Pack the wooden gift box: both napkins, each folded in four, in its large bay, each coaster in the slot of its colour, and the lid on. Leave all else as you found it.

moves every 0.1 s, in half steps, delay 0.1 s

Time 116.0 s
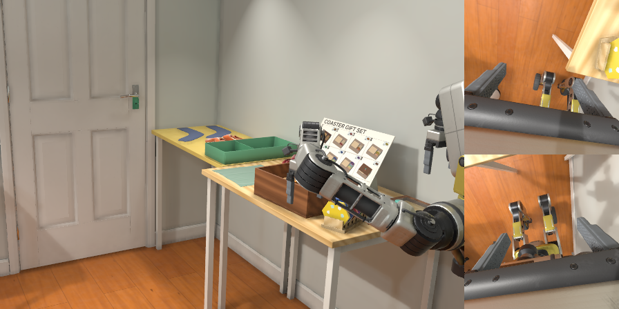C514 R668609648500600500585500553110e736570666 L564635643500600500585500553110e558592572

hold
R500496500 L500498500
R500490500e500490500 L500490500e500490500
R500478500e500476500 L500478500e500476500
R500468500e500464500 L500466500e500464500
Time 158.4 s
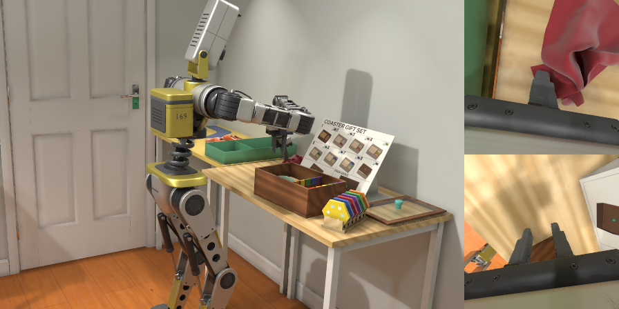C514 R557638808500600500596500527032e570590738 L575668883530594516550500413000e491596860

L500510500
hold
hold
hold
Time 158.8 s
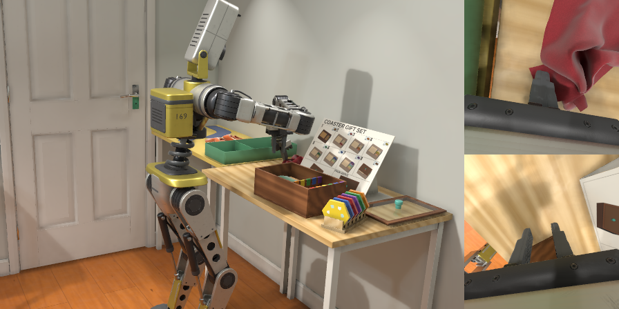C514 R557638808500600500596500527032e570590738 L575670883530594517550499413000e491597860

L498506501
hold
L497508499
L494508496
L483508487
L464508476
L445508464
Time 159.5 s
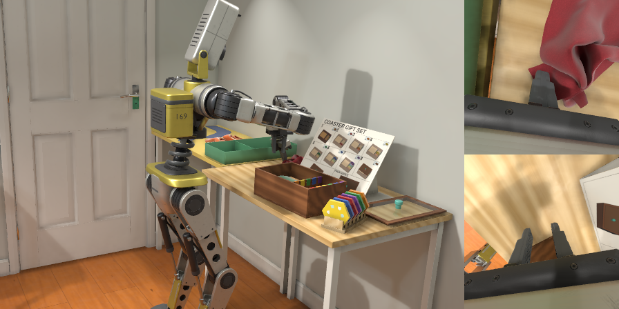C514 R557638808500600500596500527032e570590738 L572670881530594517550500413000e487597863

L430508452
L421508445
L416508440
L416508440
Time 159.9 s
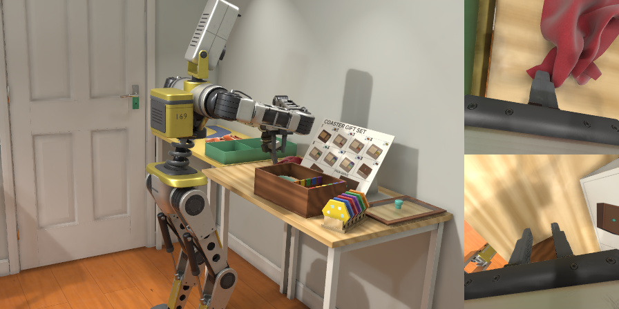C514 R557638808500600500596500527032e570590738 L559669871531594517550500413000e476596871

L416508440
L417510438
L418510435
L419510433
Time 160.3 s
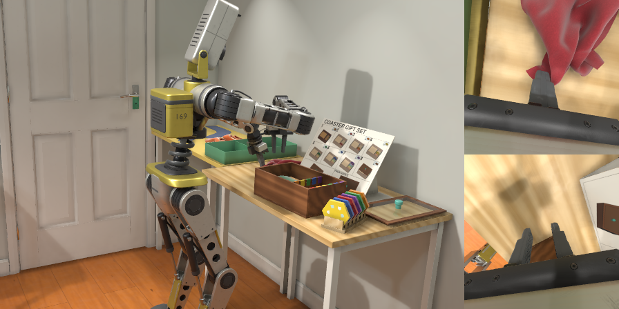C514 R557638808500600500596500527032e570590738 L543670859531594517549499413000e464597876

L421508432
L421508432
L423508431
L423508431
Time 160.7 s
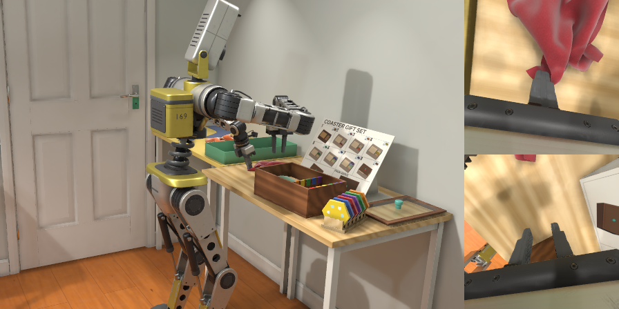C514 R557638808500600500596500527032e570590738 L526670843531594517550499413000e454600877

L422508430
L423508431
L423508431
L432506439
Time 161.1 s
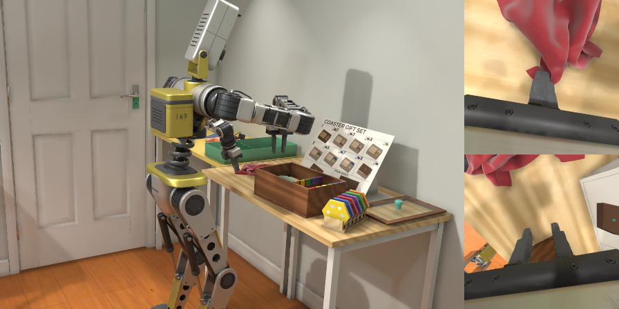C514 R557638808500600500596500527032e570590738 L513670830531594517549499413000e451603876

L447506453
L466506469
hold
L492506496
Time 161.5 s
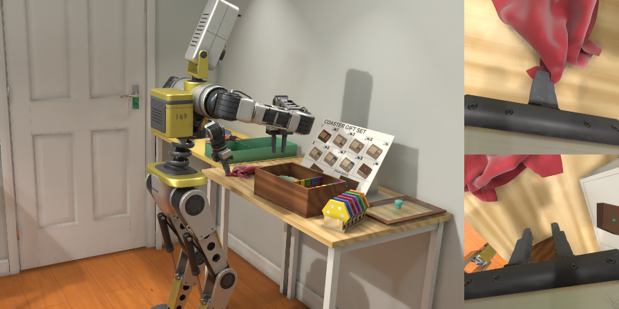C514 R557638808500600500596500527032e570590738 L503670822530594517550499413000e449608873

hold
hold
L500494506499506504500
L508480516499516509500
R499500503 L521460531500530513500
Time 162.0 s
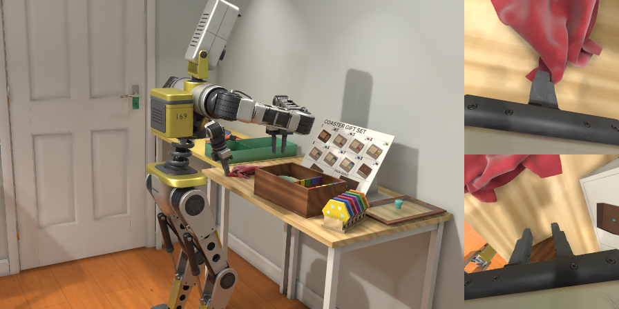C514 R557639808500600500596500527032e570590738 L504669822529594515547500412000e449608874

R500500506 L530448544500544517513
R499504515 L536444561500552519500
R498506524 L541446575499558522524e495426521
R497508529 L543448580499560522500e500432517
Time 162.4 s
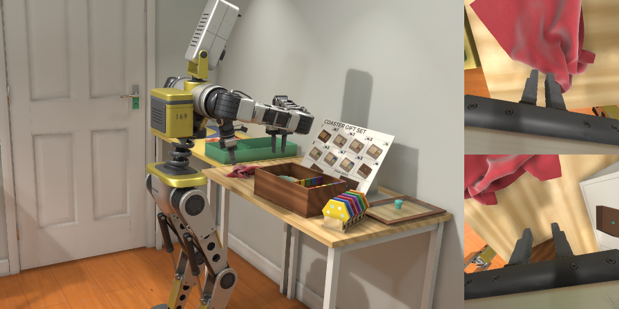C514 R557639811500600500596500527032e570590739 L510658833521598507515504401024e448595879

R500506530 L544448582499560522511e512450509
R499506528 L544448582500562523500
R499506528 L540448579499560522505
R499506522 L532458563500548517500
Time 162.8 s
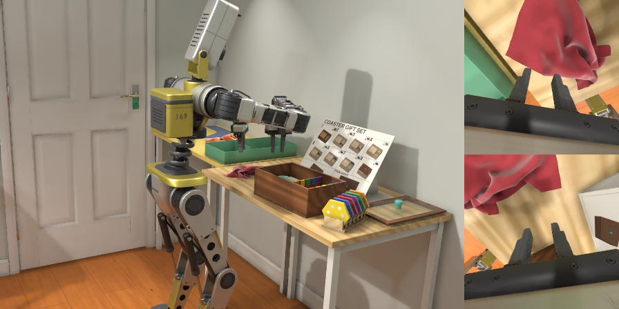C514 R556640817500600499596500527032e567590745 L520647851506600500471502404040e450584881

R497504516 L521472543500534511500
L512486521500518506500
R499500503
hold
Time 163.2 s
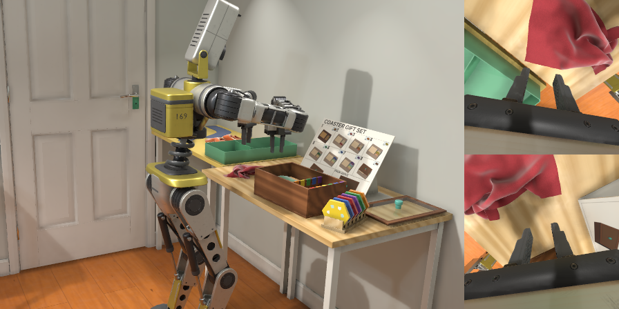C514 R556641819500600500596500527032e565591748 L524641859498600499452498413040e456581881

hold
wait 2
L498502501
hold
L500502500
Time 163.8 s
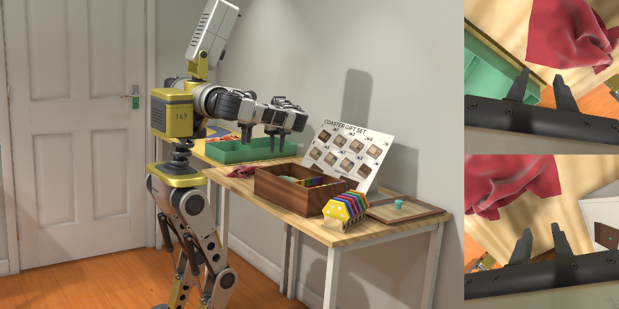C514 R556641819500600500596500528032e565591748 L523641859499600499452499412040e455581881

hold
hold
R503516508 L499516503
R506534517500498500500 L497534503
R511558530500496500500 L496558506
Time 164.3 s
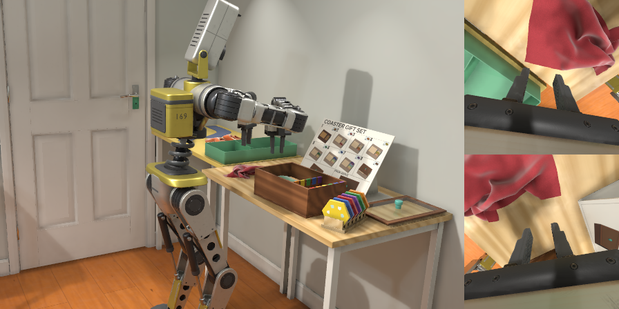C514 R556643820500600500596500528032e565591749 L523644859499600499452499412040e455581881

R511574538500496500500 L496574508
R512582540500494500500 L494582508502498499500
R512580540500494500500 L494580508e502524495
R510570528502496499500 L496570506
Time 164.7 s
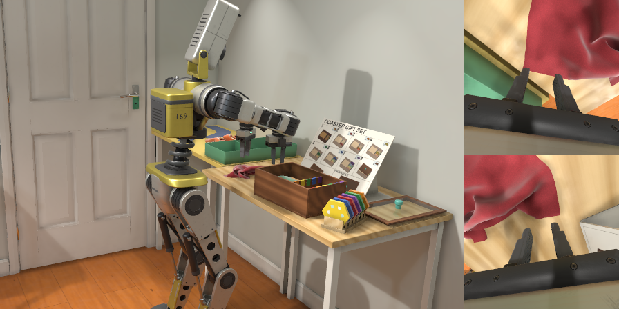C514 R559661829500600499595500532032e556598758 L522662861499600500453499412040e456588880

R506556517 L499556503
R503540508 L500538500
R499526503 L500524500
R500512500
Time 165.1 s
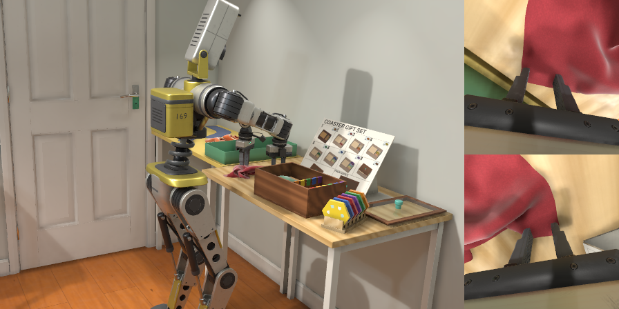C514 R560669831500600500595500532032e552601761 L522670861499600500453499412040e457591879

hold
L498506501
hold
R500502500
R501504502
R500506500500500500496 L498506501498500501493
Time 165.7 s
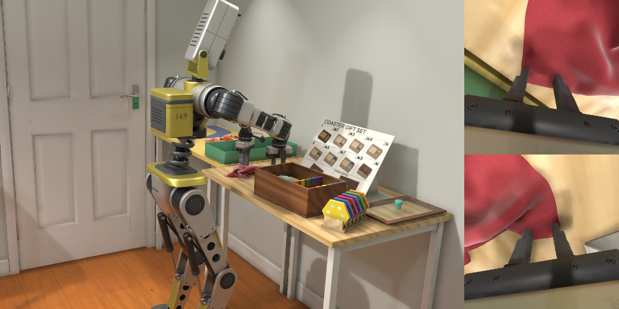C514 R560670831500600500595500532032e552601761 L522670861499600500452500412040e457592879

R500508500 L497506499
R497508499500500500495 L497506497499500503494
L496506495
R497508499498500501496 L496508495498500501494
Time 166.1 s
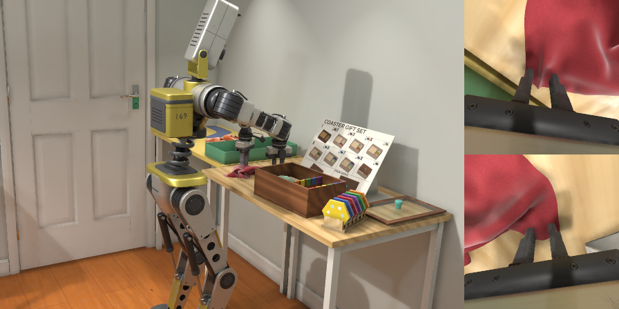C514 R560670831500600500595500532023e552601761 L522670861499600500452500412027e457592879

R495508498
R495508498499500498495 L494506496499498503493
hold
R497508497500500500496 L496508495498500501495
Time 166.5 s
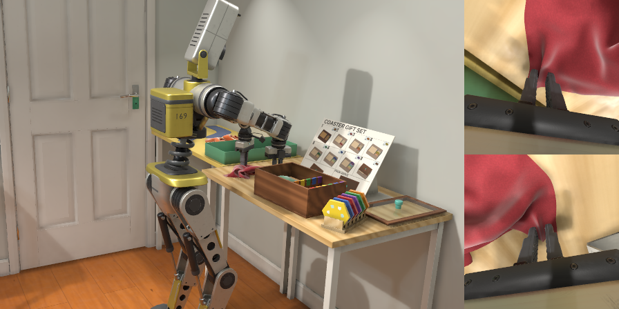C514 R559670831501600500595499533014e552602761 L522670860499600500453500412014e456592879

L496506495
R497508497498500501495 L494506496499500503495
R495508498 L494506496499500503495
R495508498 L496506495
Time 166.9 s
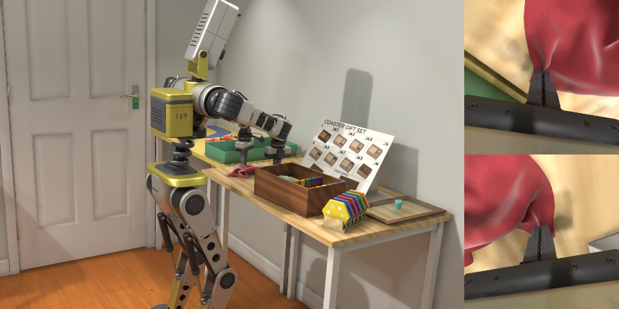C514 R558670831500600500595500533002e552602761 L521670860499600500453499412002e456592879

L496506495
R497508497
R497508497 L495506498
R497508497 L494508496
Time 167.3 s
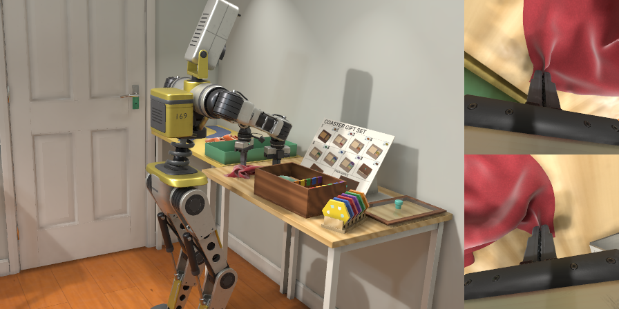C514 R558670831500600500595500533002e552602760 L521670859499600500453499412002e456592879

hold
hold
hold
R499492498 L497492499
R498476494 L500474500501504502500
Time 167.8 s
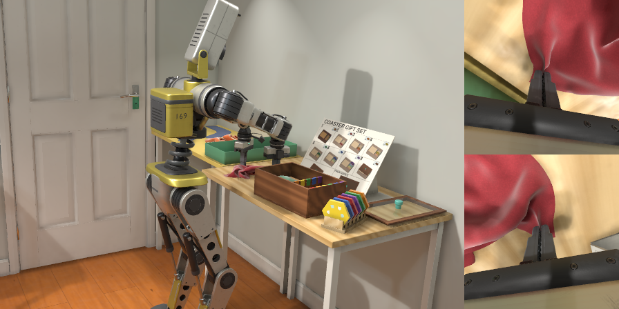C514 R557670831500600499595500533002e552602760 L520670859499600499453499412002e456592879

R500450481500494500500 L511448502500518500500
R501432461500486500500 L520432502500534500500
R502426451500482500500 L527424505500546500500
R501424447500482500500 L531424504500550500500
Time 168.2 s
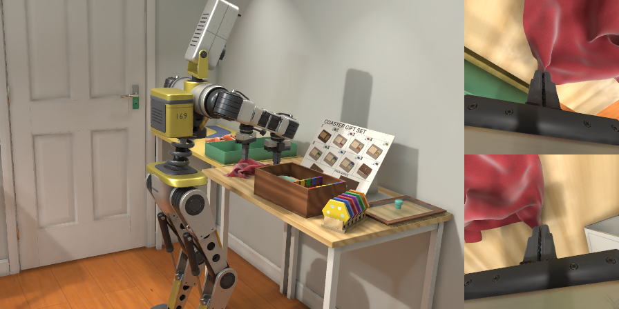C514 R557659825500600500592500539002e558599755 L523659859499600500438499421002e456588880

R504422452500482500500 L532420508500546500500
R510418463501484502500 L531418510500538500500
R518412479499490503500e522452484 L532412514500528500500
R525406493498494501500 L532410519500518500500
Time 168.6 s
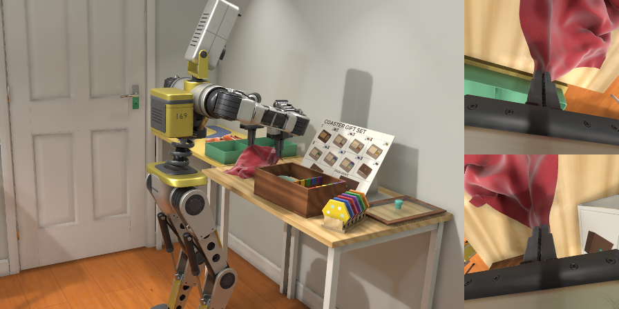C514 R559639816500600501587500550002e567590744 L531639862499600500416499446002e462580880

R532404506 L533404522e524456496
R535404515 L534402524
R536402517 L534402524
R534406518 L531406523
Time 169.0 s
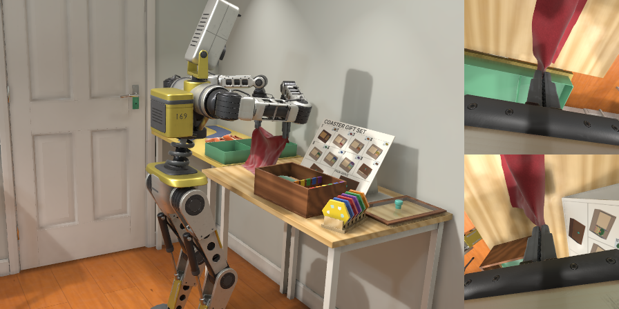C514 R566621818500600500586500551002e568582746 L537621866499600500414500449002e466573879

R528424514e491442518 L526424519500500500500e518478490
R520446508e493446511 L519448512e519472489
R512472504e496470501 L509476507
Re498492501 L503490503
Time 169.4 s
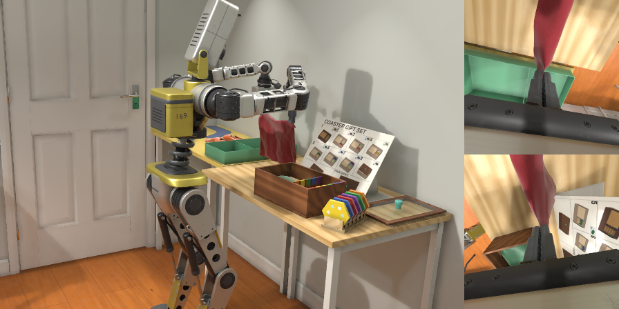C514 R571607820500600500586500551002e566570750 L542606869499600500414499449002e472566876

hold
hold
L500502500
hold
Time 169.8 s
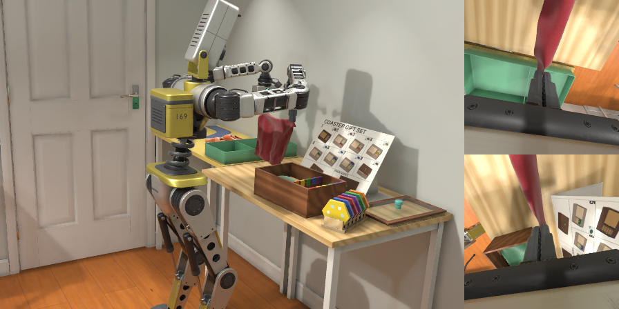C514 R571606820500600500586500551002e566568751 L542606869499600500414499449002e472565876

hold
hold
hold
R495510498 L497514497
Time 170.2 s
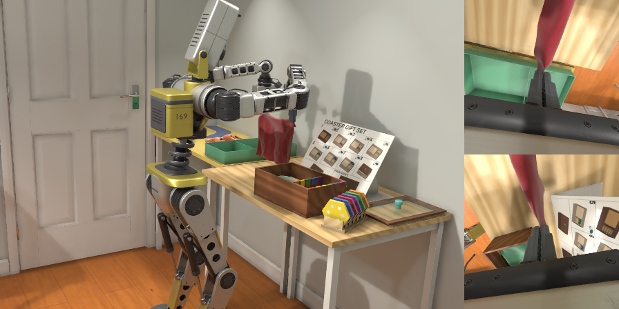C514 R571606820500600500586500551002e566569751 L542606870499600500414499449002e472565876

R490524495 L492528494
R486538490 L484546491
R478546486 L476554487
R466544480 L466552480
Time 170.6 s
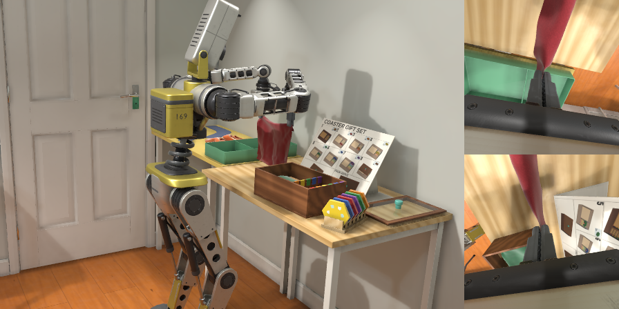C514 R569612819500600500586500551002e567572749 L540613868499600500414499449002e470568877

R453538474 L455542473
R446536468 L446536468
R443538465e511524471 L444538467
R441548465e509526471 L446546468
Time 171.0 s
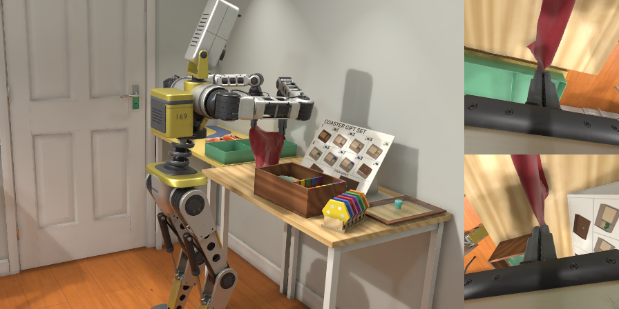C514 R557622812501600500586499551002e570579742 L528623861500600500414500449002e459574880

R444558467 L446554468
R446568468 L447564470
R446572468 L447570470
R447574470 L447572470e463522502
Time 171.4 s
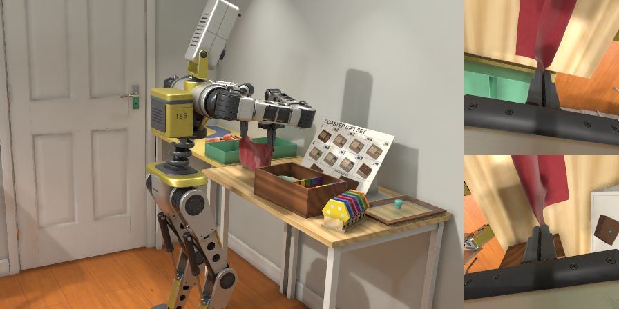C514 R547634806501600500586499551002e571585739 L518635855499600500414500449002e453577881

R447574470 L449570469e466520501
R446574468 L449570469e470520500
R446574468 L449572469
R446574468 L450572471
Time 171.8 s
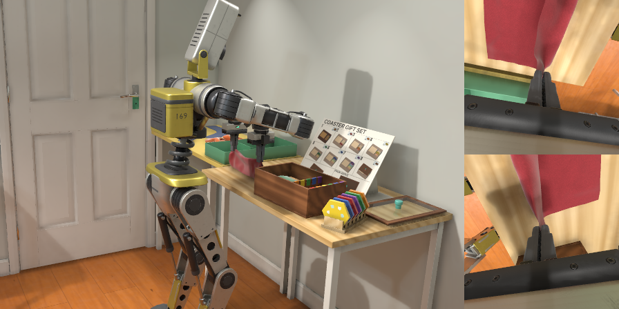C514 R535650799500600500586500551002e570594736 L507650849499600500414500449002e445582882

R447574470 L450570471
R455566473 L455562473
R463556479 L463550479
R473540484 L476536485
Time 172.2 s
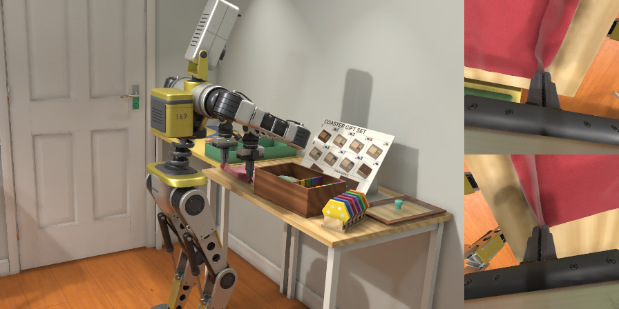C514 R525664793500600500586500551002e567604734 L497664843499600500414499449002e441588881

R483526489501500502522 L484524491500500500522
R492512496
L497504499
hold
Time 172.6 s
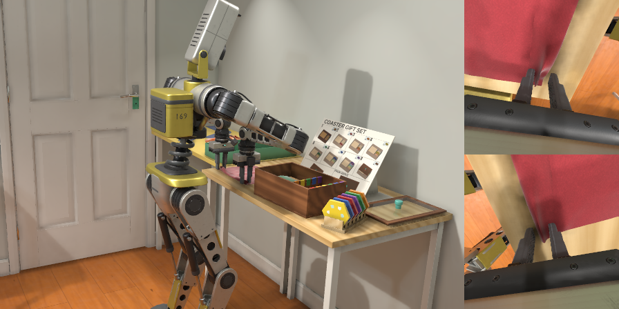C514 R522669791500600500586500551024e565608733 L495668841500600500414500449024e439590880

hold
hold
R502496499 L500496500
R504486501 L503484503
R508470504 L508470506
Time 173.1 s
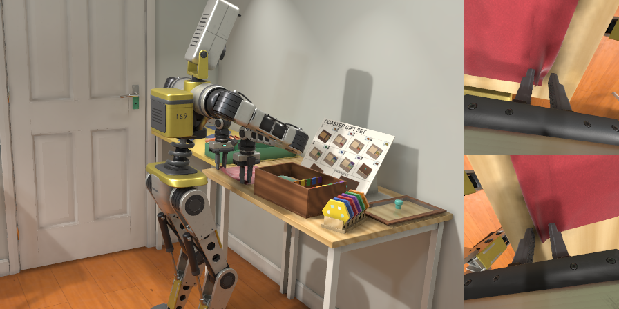C514 R522669791500600500586500551024e565608733 L494668841499600500414499449024e439590880

R517452511 L518452509
R528438520499500498512 L530438513500500500511
R549436536 L550436521
R562442550500500500505e513454519 L567442528500500500505e544476504
